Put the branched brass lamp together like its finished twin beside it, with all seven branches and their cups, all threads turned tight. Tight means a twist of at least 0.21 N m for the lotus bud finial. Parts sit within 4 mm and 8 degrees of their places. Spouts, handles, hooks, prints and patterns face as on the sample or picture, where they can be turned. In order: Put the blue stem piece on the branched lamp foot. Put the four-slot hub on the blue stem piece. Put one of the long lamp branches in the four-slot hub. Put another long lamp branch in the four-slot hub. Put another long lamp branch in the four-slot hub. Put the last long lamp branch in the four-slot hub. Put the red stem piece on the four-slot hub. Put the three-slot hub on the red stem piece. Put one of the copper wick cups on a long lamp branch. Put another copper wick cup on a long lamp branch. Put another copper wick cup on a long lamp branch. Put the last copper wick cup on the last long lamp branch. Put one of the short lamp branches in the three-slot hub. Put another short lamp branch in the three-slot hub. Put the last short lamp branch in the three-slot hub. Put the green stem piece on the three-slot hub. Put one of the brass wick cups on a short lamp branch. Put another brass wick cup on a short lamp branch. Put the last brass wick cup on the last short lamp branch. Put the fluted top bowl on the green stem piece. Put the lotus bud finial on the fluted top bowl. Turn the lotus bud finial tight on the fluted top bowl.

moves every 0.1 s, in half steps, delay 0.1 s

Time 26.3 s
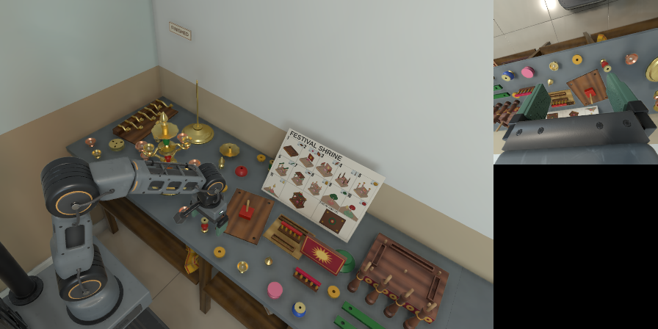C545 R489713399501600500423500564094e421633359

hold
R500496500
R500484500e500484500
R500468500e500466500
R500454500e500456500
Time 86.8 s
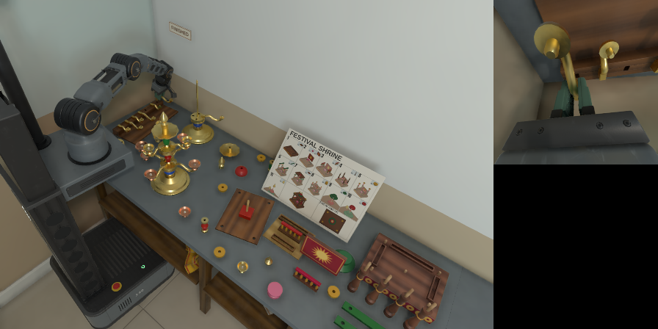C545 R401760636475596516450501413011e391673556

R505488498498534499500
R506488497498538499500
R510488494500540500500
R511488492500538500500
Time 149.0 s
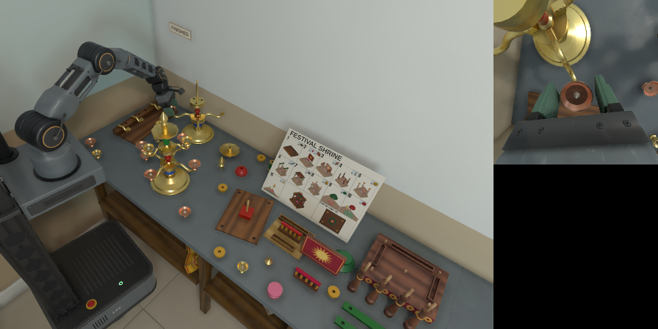C545 R432741580537593495485501401060e380648521

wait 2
R500480500
R498460499
R495456493
R486462483
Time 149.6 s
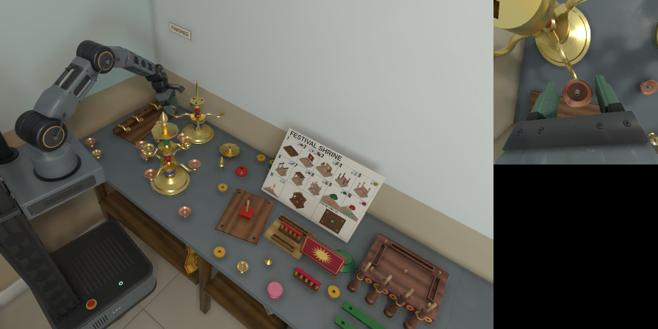C545 R431737580537593495485501401060e379645520

R470470463500498500500
R453478441
R443494425
R446510417
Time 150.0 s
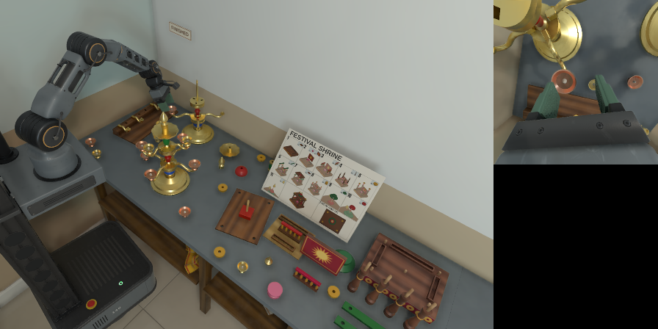C545 R426731573538593496486501401060e375635514

R453534416
R460554420
R466568426
R471574429
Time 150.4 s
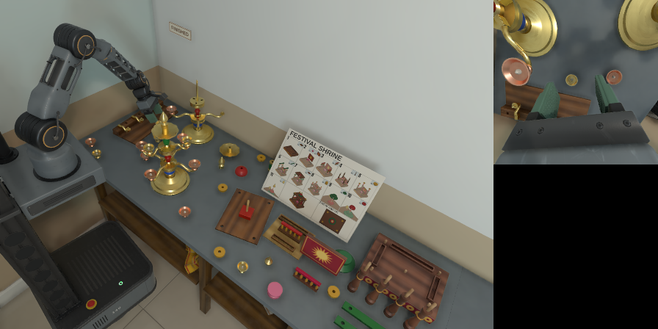C545 R416737555538592496486501401060e371627508

R473576430
R474574433
R476572436
R480568445
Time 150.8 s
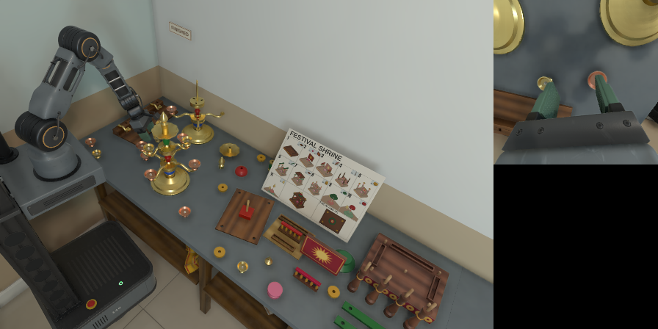C545 R410751542538593496487501401060e374631511

R486552460
R491534475
R496516486
R500506496
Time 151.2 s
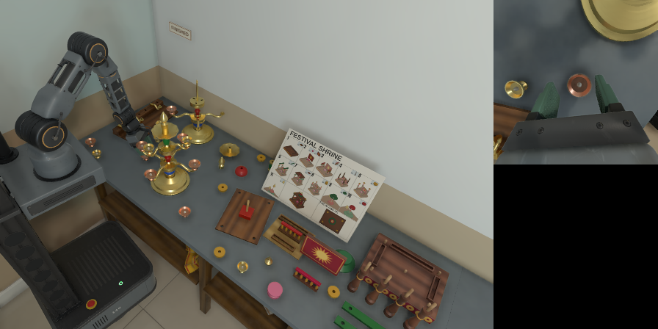C545 R407764532538593496487501401060e377637514

hold
hold
hold
R502514501
R503528502
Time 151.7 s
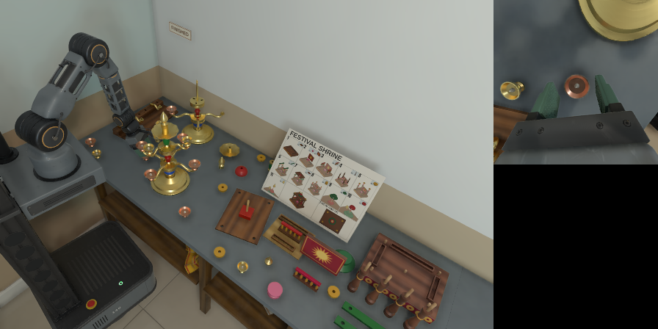C545 R407765531538593496486501401060e378637515

R503538502
R502538501
R500532500
R498522499
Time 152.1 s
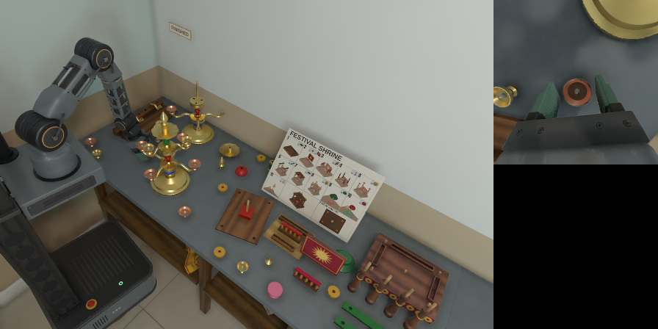C545 R407771531538593496486501401060e380644518

R499512502
hold
R500500500
R499500497499500502460
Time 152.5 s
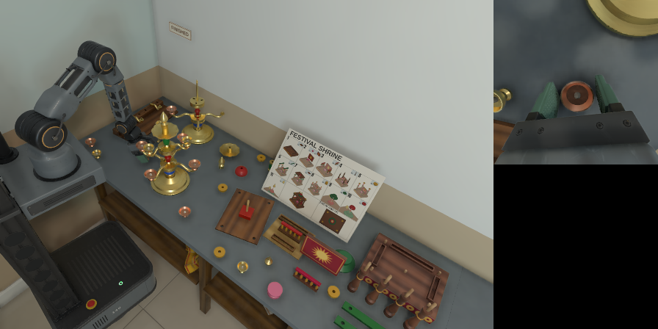C545 R407776532538592496486501401060e381646520

R501500498499500502460
R502500501500500500460
hold
R498500499500500500460
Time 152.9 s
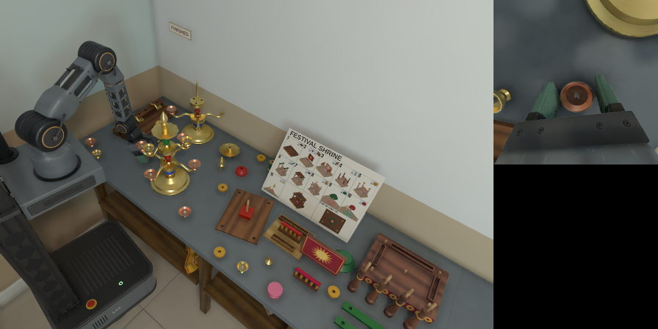C545 R407776531537593496486501401058e381646520

R498500499500500500460
R500500500500500500490
R500500500500500500490
R500500500500500500490
hold
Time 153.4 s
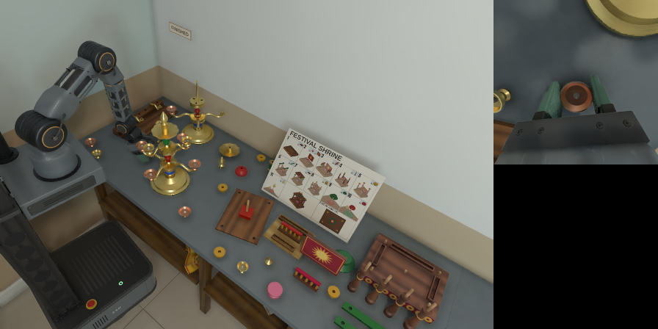C545 R407776531537593496486501401046e381646520

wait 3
R502482501500500500507
R505460503
R519444515500496500500
R534436528501492498500
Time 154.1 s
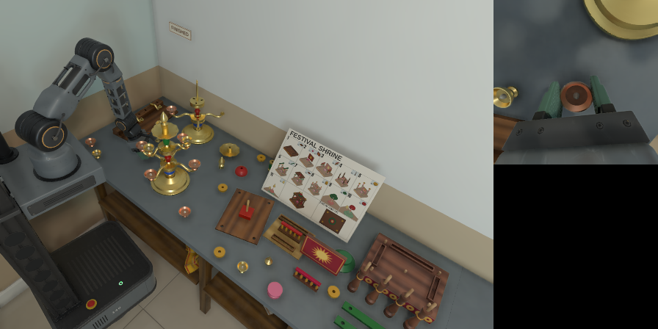C545 R408770532537593496487501401046e380643518

R551430540499490497500
R563428547499490497500
R576434549499490497500
R584440547499490497500
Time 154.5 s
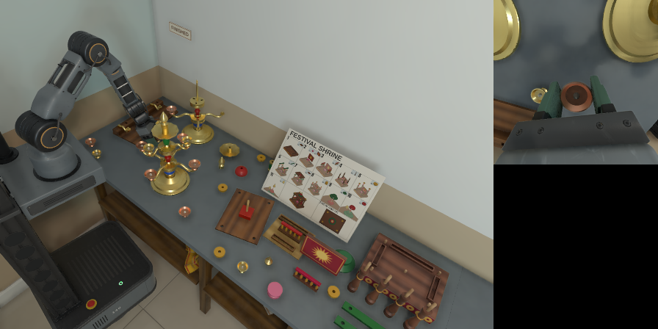C545 R419755541539592498494501400047e379634511

R589442538499490497500
R591442530501488498500
R594446525500488500500
R596452521499486502500
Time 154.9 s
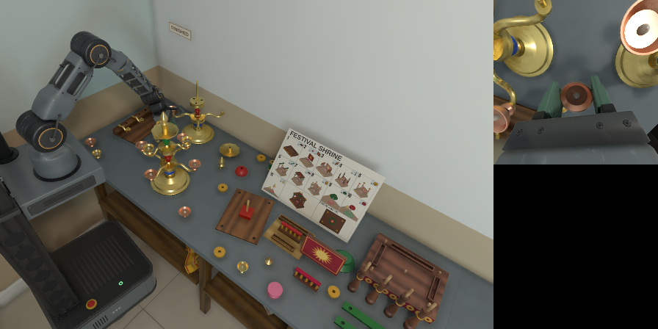C545 R438743548540592501501501400047e383633506

R595464519501486503500
R591474517501486503500
R571484512499490502500
R546492508499494502500
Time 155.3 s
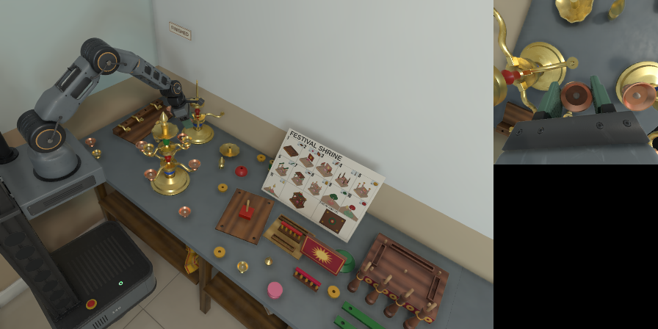C545 R458736552538593505510501401047e390636504

R523496504500496500500
hold
hold
hold
hold
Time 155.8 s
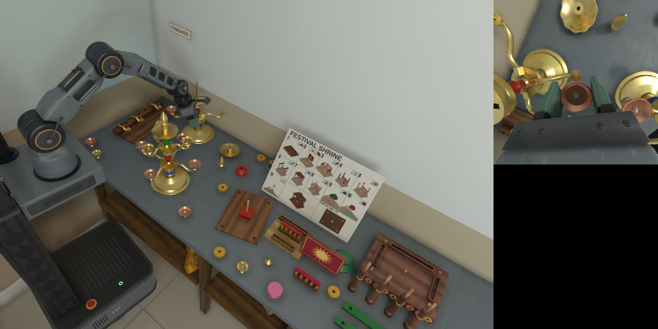C545 R462735553537593505512501401047e393639504

hold
R519506504
R535512503
R530520503
R513522501
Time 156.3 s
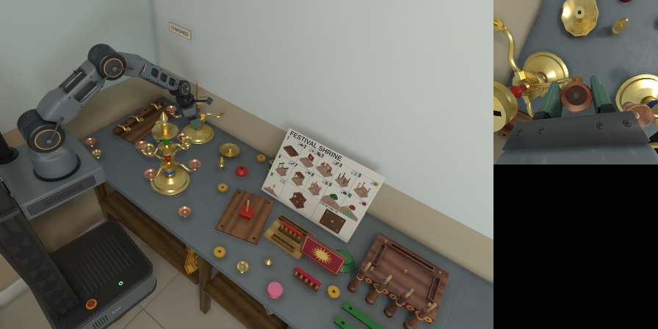C545 R465736554537593505513500401047e395642504

R503520499500500500500
R500518500500500500514
R500514500
hold
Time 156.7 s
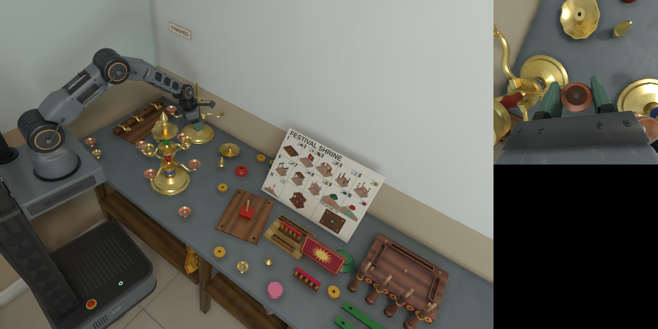C545 R467741554537593505512500401047e397646505

hold
hold
hold
hold
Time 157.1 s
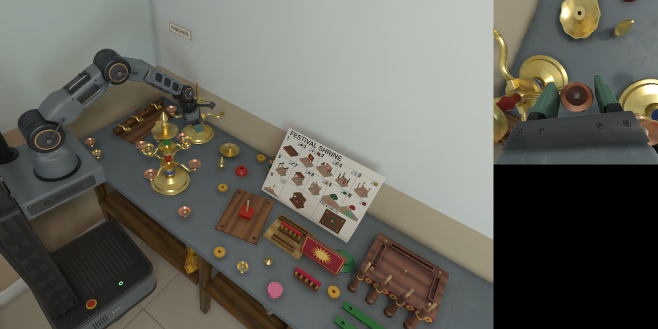C545 R467741554537593505512500401061e398646506

hold
R500478500
R497460501
R485460498501500503500
R467476498
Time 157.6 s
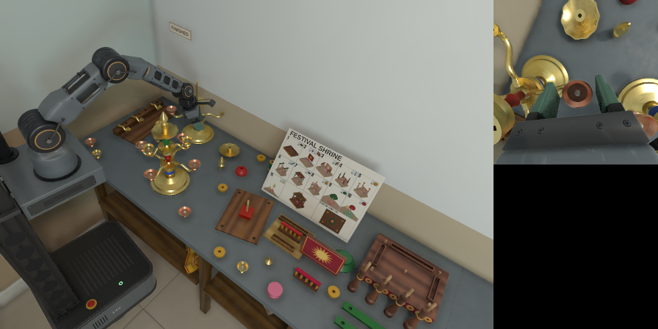C545 R467737554537593505512501401061e396644505

R438490495500500504500
R413500492499500506500
R396508493499498506500
R392514492499498506500
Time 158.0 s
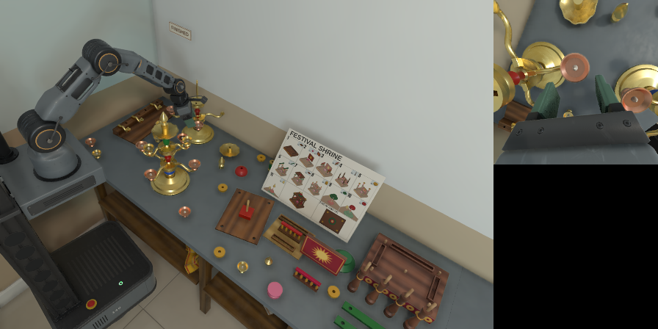C545 R455734553534594505512501401061e390636503

R389516490498498508500
R389516490498498508500
R389518493500498509500
R389522493499498511500
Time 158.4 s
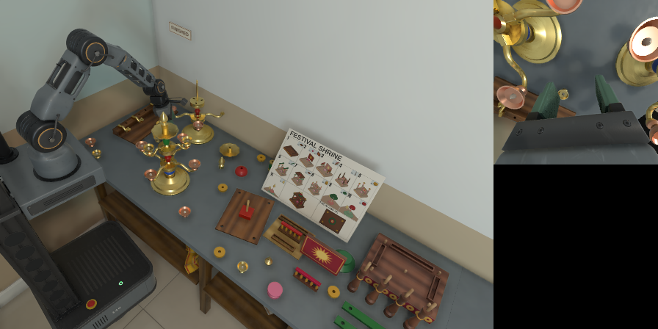C545 R432737551530595505514501401061e381628503

R389522493499498511500
R390524496498498512500
R390528496497496514500
R391530499497494517500
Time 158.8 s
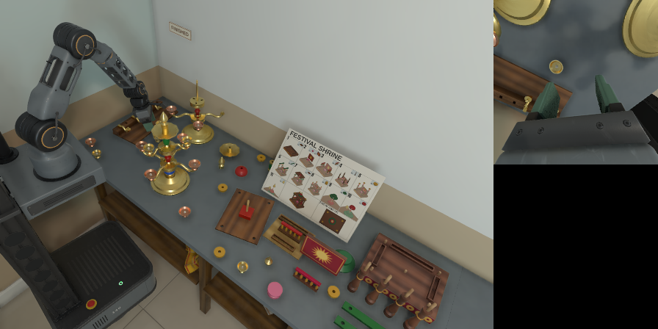C545 R408742549523597504516501401061e372625505

R391534499496492519500
R391538499495492520500
R391540499496490523500
R393540499495490525500
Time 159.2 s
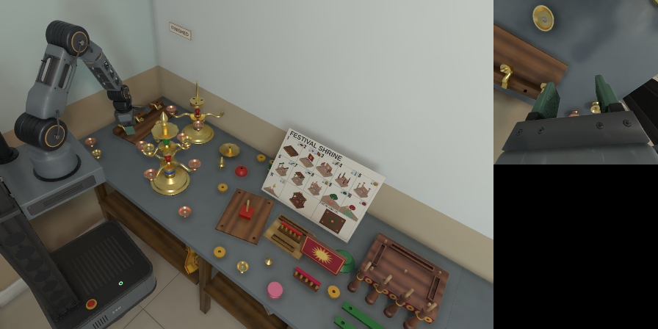C545 R385749548510599502520500402061e365626509

R392538497495490525500
R389538498494490527500
R389536498492490527500
R390532500492490527500
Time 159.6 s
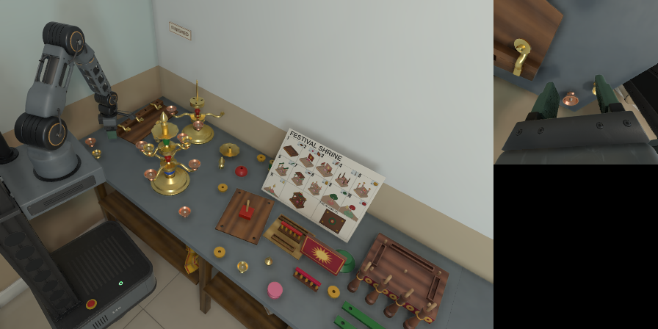C545 R365756548495600499527500404061e358630516

R395528503492488527500
R403526505492488527500
R427520507494492522500
R450514507496494516500
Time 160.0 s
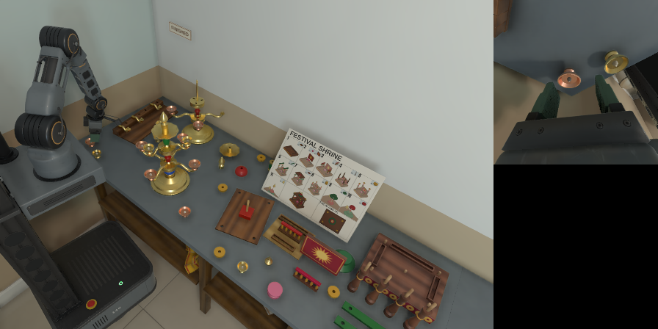C545 R342763547477597491534499406061e350637522

R475506504
R491502504500498504500
R499500502
hold
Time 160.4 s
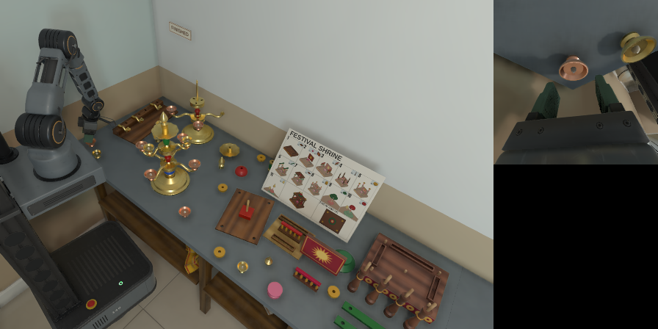C545 R333765548469594487538500408061e348639525

hold
hold
R502514501
R502528501
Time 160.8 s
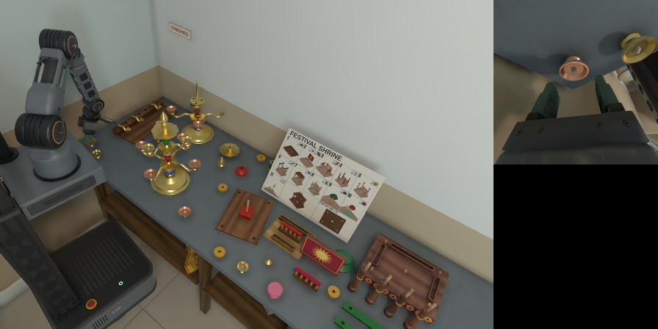C545 R333766548468594487538500408061e348639525

R502536501
R502538501
R500532500
R500522500
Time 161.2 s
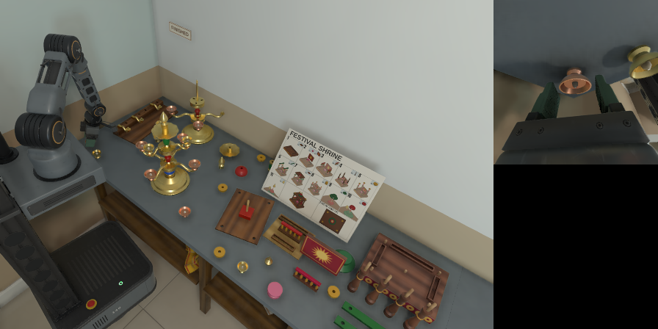C545 R333773548468594487538500408061e349645528

R500510500
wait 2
R500500500500500500460
R500500500500500500460
R500502500500500500460
hold
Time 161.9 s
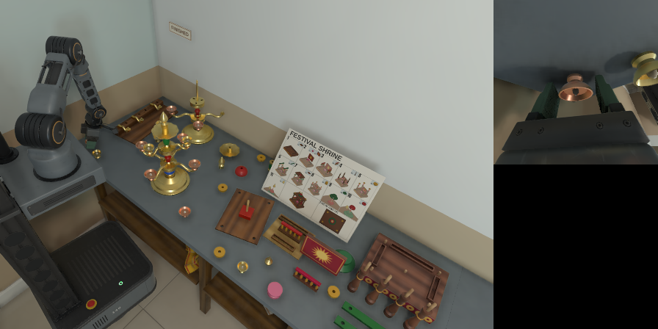C545 R333776548468594487538500408061e349648530

hold
R500498500500500500460
R500498500500500500460
R500500500500500500490
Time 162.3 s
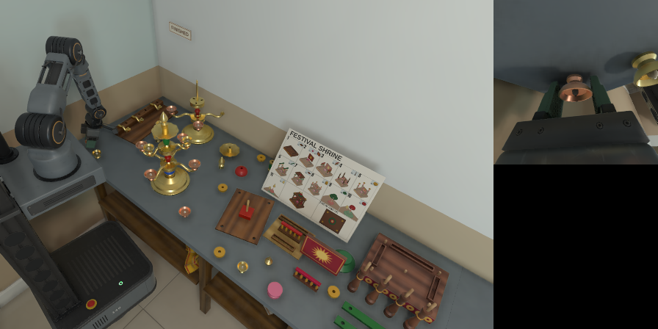C545 R333776548468594487538500408047e349648530

R500500500500500500490
R500500500500500500490
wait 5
R502482501500504500507
R503466499500508500500
R507464499501518498500
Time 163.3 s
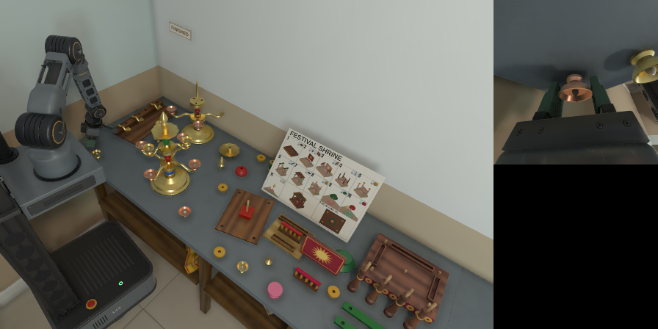C545 R333774548468594488537500407046e349647529

R512472502501528498500
R521476507500536500500
R528478507500538500500
R532480504500538500500
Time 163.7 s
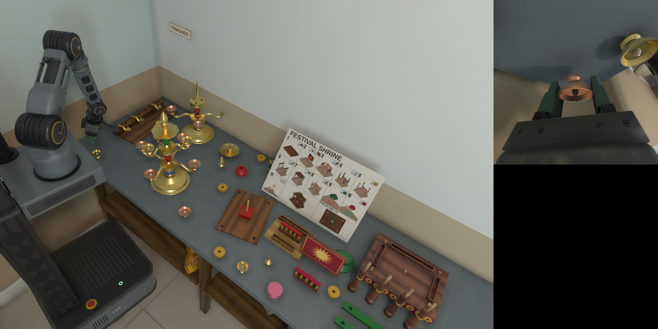C545 R337767549467594495516501401047e351641525

R535482503500536500500
R540482506500536500500
R543484506500538500500
R546488508500538500500
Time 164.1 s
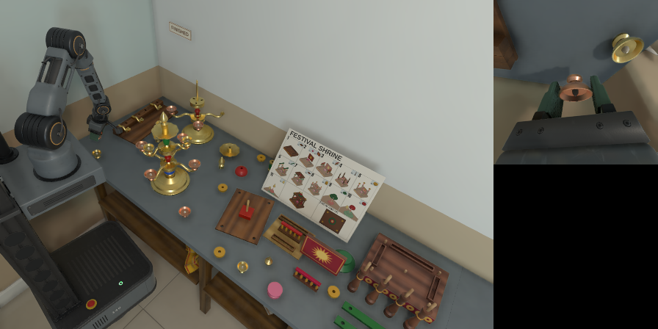C545 R345763550467594505488501401047e356637522

R549490507500538500500
R553490504500538500500
R555490503500538500500
R559492505500538500500
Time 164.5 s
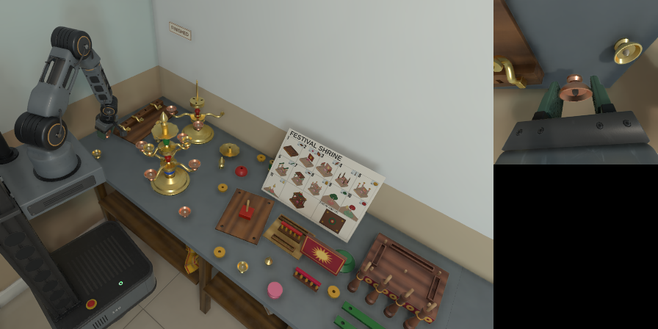C545 R354761551468594513464501407047e363634519

R561492506500538500500
R563490506500538500500
R563490506500536500500
R562492507500536500500
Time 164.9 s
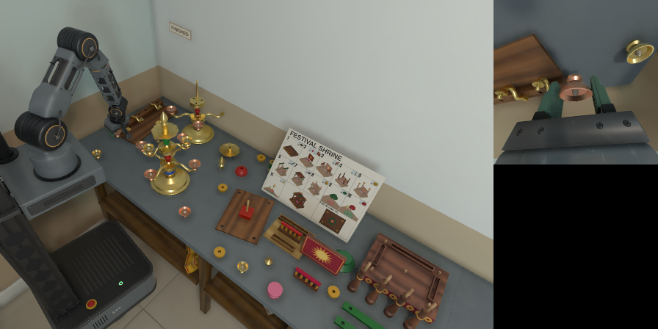C545 R368759553473594522437500423047e369633515

R558492507500532500500
R544494507500524500500
R529496505500516500500
R514498503
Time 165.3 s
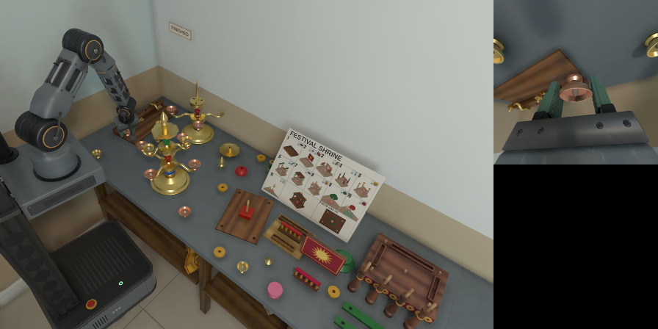C545 R379758554478594527423500436047e375633512

hold
R500500500501500498500
hold
hold
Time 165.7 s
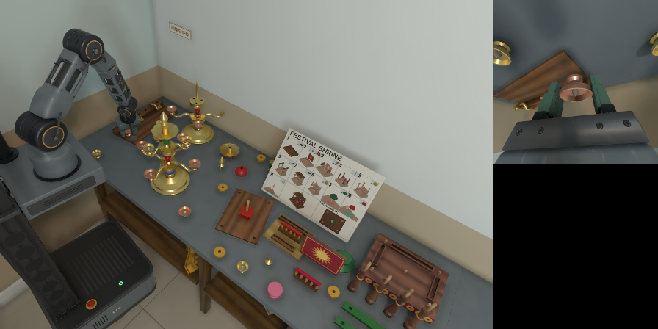C545 R380758555479594528421501439047e375633512

B501500500
B509500502
B524500505
B540500509
